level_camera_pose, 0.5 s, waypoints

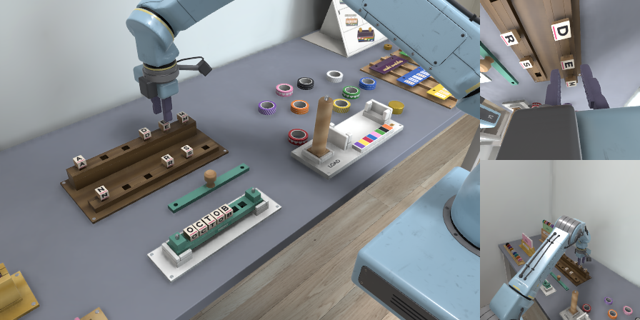R -148 486 750, 1 100 0, -66 0 75, 29. Camera 575, 1 63 78, 100 -1 0
R463621437501600500434500575029

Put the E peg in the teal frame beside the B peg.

R463628438500600500434500575029
